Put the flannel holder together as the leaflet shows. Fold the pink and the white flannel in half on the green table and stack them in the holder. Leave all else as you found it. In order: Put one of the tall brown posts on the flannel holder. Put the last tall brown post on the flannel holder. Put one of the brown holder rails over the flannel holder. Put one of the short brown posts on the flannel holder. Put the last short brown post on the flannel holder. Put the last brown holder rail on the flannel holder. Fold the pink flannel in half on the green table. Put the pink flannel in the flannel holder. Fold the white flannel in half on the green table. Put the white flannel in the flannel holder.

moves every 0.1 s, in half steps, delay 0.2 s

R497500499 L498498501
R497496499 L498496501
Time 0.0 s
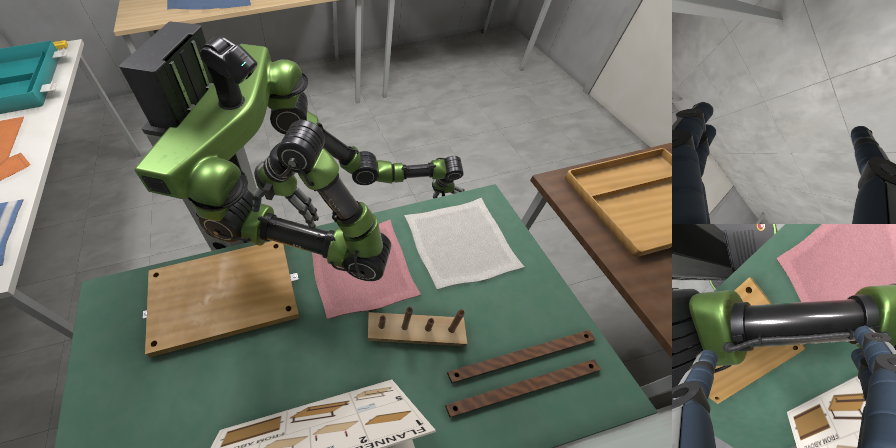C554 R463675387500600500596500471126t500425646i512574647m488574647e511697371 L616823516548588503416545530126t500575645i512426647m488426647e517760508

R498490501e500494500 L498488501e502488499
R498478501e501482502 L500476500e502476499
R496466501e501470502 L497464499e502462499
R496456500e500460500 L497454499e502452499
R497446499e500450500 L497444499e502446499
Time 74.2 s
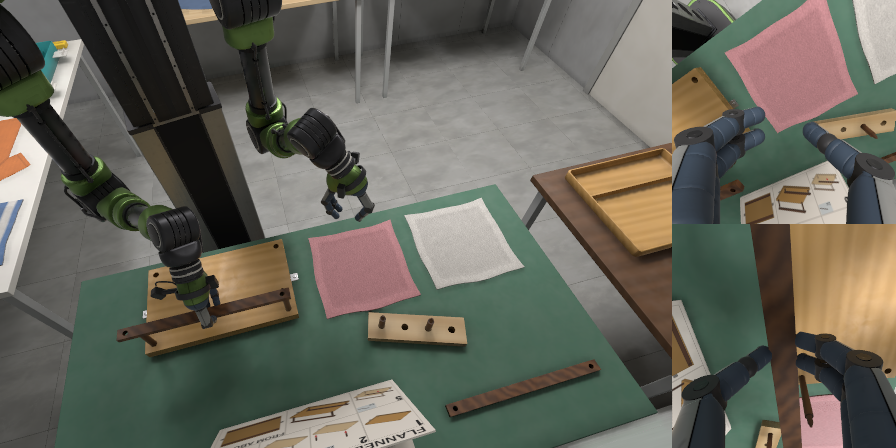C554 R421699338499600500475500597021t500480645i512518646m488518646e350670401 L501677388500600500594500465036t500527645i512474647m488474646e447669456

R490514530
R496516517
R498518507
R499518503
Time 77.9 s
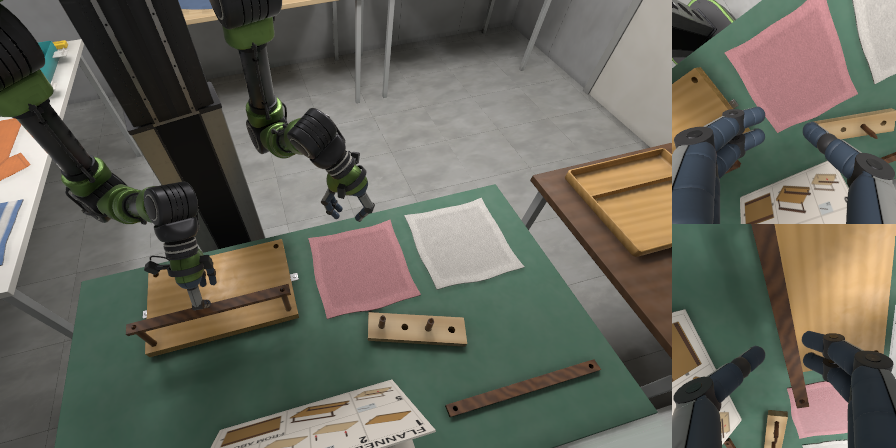C554 R420689344500600500487500599036t500473645i512525647m488526646e351670401 L501677388500600500594500465036t500527645i512474647m488474646e447669456

hold
hold
R501500502
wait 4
B502504500
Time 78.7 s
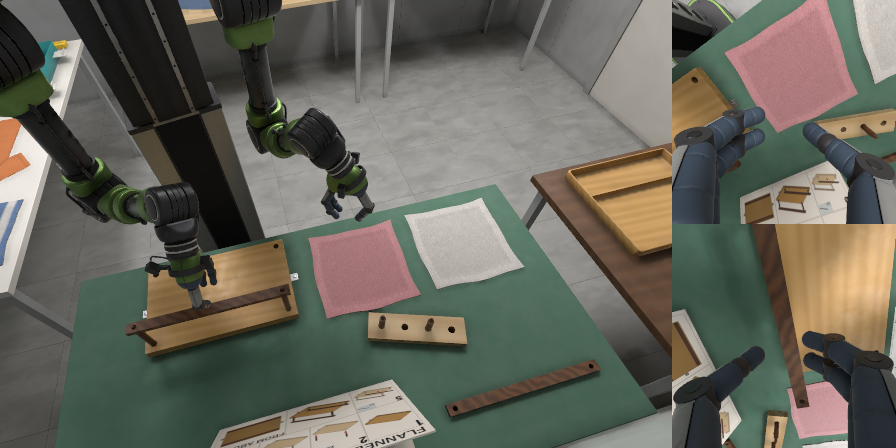C554 R420689344500600500486500599036t500473645i512526647m488526646e351670400 L501677388500600500594500465036t500527645i512474647m488474646e447669456

B505510500
R501500502 B509517499
B512525499
B515532500
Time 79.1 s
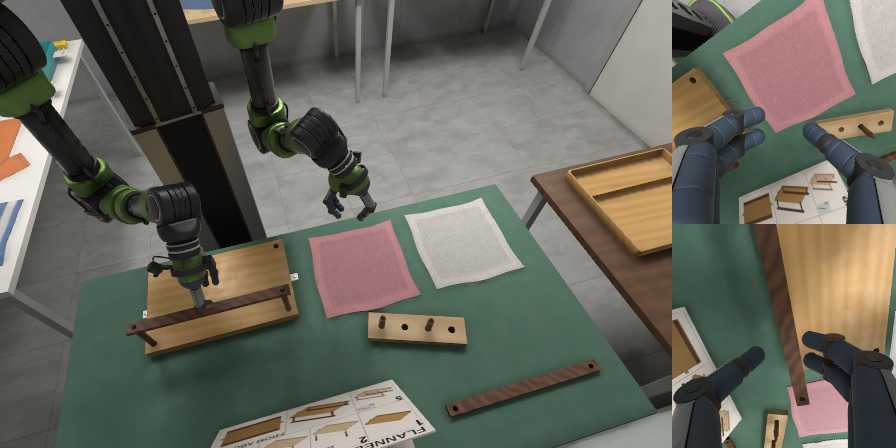C554 R423689344500600500486500599036t500473645i512526647m488526646e353670400 L503677388501600500594499465036t500527645i512474647m488474646e449669456

B519538500
B522543499
B524548499
B526552499
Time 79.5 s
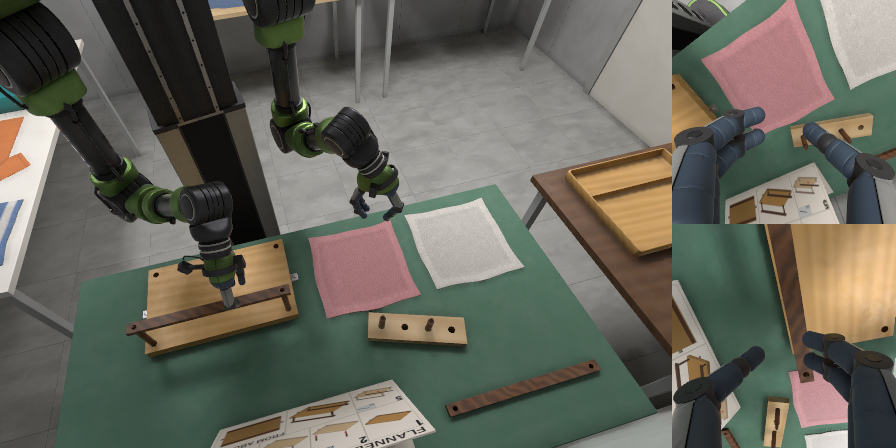C554 R440689343500600500487500599036t500473645i512526647m488526646e368670400 L520677387500600500594500465036t500527645i512474647m488474646e464669455

B528555499
B529558499
B530561499
B531562499
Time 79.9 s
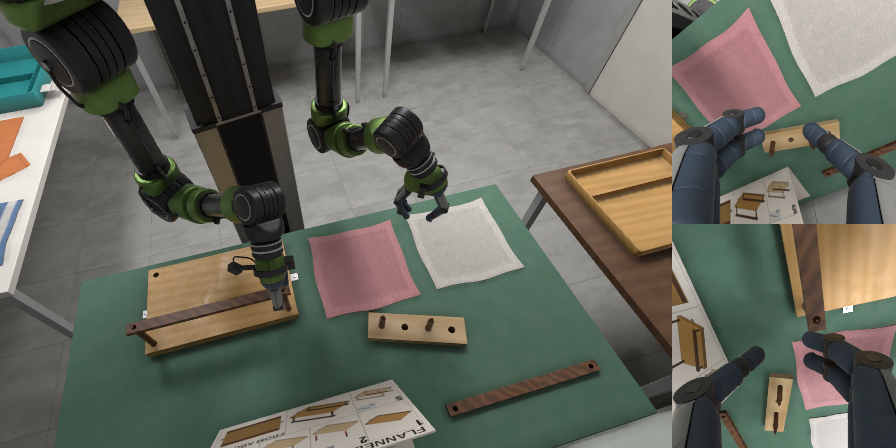C554 R466689342500600500487500599036t500473645i512526647m488526646e393670400 L546677386500600500593500464036t500527645i512474647m488474646e490669454

B531562499
B531562499
B530561499
B529558499
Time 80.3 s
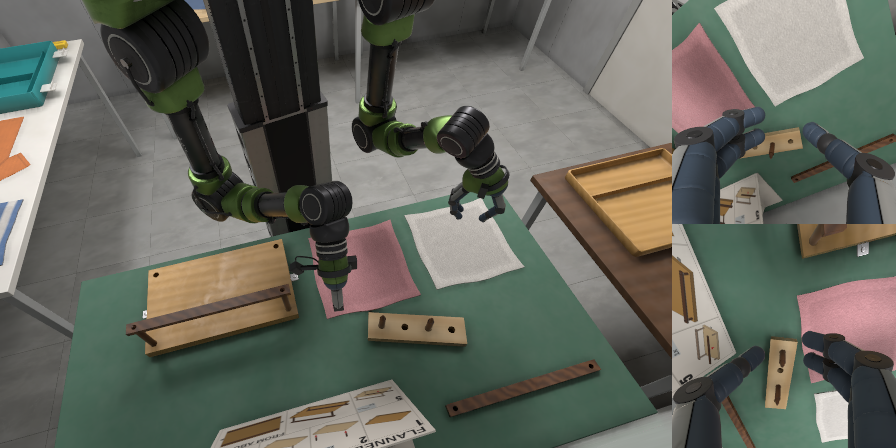C554 R496689341500600500487500599036t500473645i512526647m488526646e423670399 L577677385500600500593500464036t500527645i512474647m488474646e520669453

B527555499
B526551499
B523547499
B521542499
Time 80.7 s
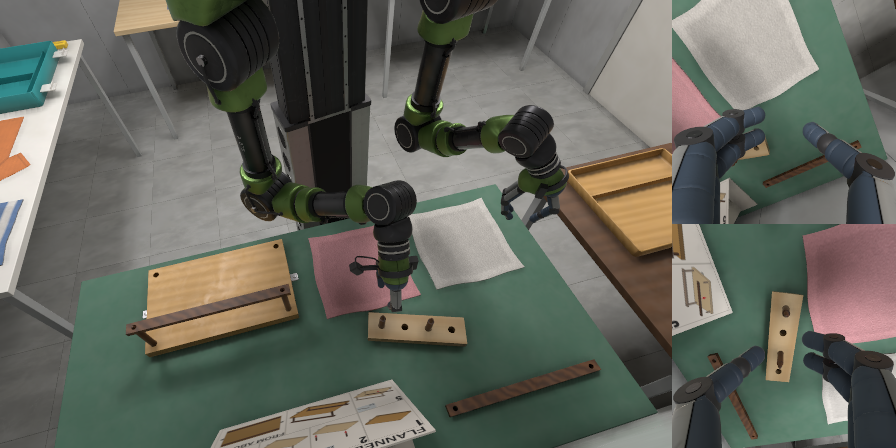C554 R525689341499600500488500599036t500473645i512526647m488526646e452670398 L606677384500600500593500464036t500527645i512474647m488474646e549669452

B518536499
B515530499
B511523500
B508516500
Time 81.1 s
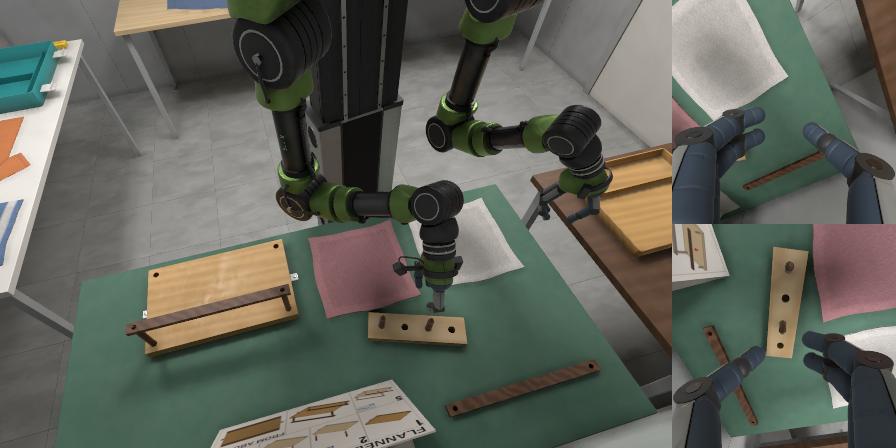C554 R544689340499600500488500599036t500473645i512526647m488526646e473670398 L626677383500600500593500463036t500527645i512474647m488474646e571669452

B505509500
hold
hold
R496520500500504500500
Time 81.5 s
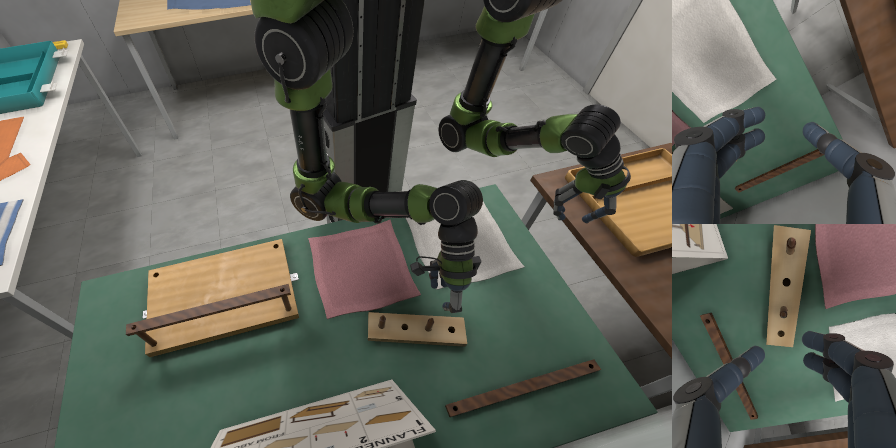C554 R551689340499600500488500599036t500473645i512526647m488526646e482670398 L632677382500600500593500463036t500527645i512474647m488474646e579669451

R498546501500508500500
R498574501500514500500
R498588501499516498500
R497584499499516498500
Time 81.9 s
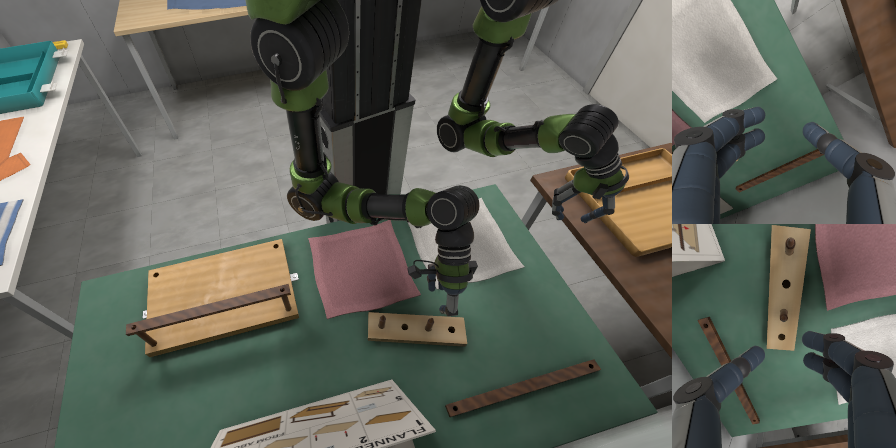C554 R550694339499600500491500600036t500473645i512526647m488526646e481670398 L631677382500600500593500463036t500527645i512474647m488474646e579669451

R496568500499512498500
R496540501
R496516501500504500500
hold
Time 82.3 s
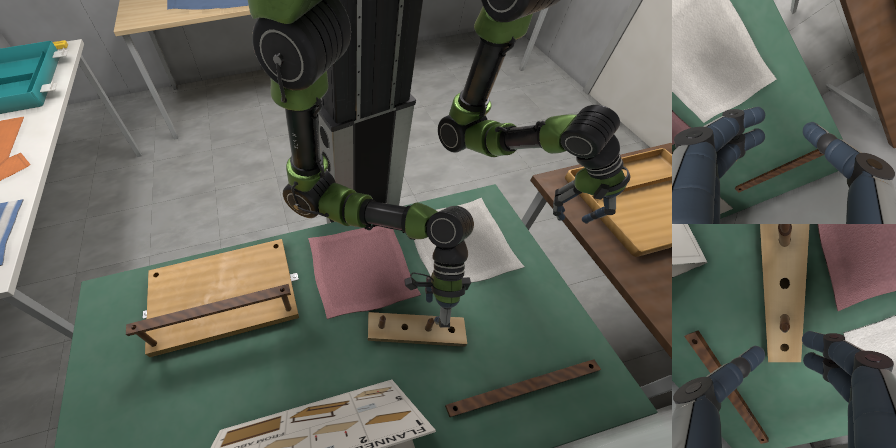C554 R550708339500600500500500600036t500473645i512526647m488526646e478669400 L632677382500600500593500463036t500527645i512474647m488474646e579669451

hold
hold
hold
hold
